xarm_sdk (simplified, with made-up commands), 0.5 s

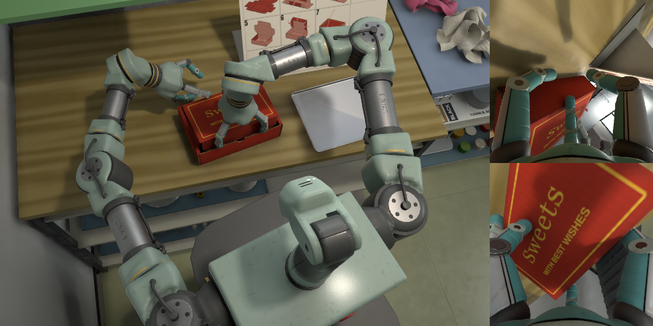R 453 -105 85, 8 -1 -100, -99 9 -8, 125, tips 0 -72 146, 60 36 147, -59 35 146. L 614 -75 55, -10 -72 -69, 84 -43 32, 54, tips 0 35 147, 30 -17 147, -29 -20 146. Base. Camera -37 176 1116, 34 -22 -91, -47 -88 4
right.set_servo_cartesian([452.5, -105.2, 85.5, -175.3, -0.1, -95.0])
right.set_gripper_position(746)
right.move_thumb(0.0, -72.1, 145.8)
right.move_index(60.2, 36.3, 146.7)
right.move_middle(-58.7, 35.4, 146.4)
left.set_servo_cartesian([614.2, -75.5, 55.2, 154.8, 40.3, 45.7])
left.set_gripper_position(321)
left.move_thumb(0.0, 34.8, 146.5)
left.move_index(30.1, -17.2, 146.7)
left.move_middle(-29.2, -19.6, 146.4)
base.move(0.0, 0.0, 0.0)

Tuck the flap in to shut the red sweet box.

right.set_servo_cartesian([449.1, -105.7, 80.5, -178.9, 0.1, -95.0])
right.set_gripper_position(779)
right.move_thumb(0.0, -75.4, 147.3)
right.move_index(65.5, 37.7, 147.0)
right.move_middle(-65.3, 37.3, 147.1)
left.set_servo_cartesian([614.0, -75.3, 53.5, 154.7, 40.1, 45.5])
left.set_gripper_position(325)
left.move_thumb(0.0, 35.0, 146.7)
left.move_index(30.2, -17.3, 146.7)
left.move_middle(-29.0, -19.8, 147.3)
base.move(0.0, 0.1, 0.0)
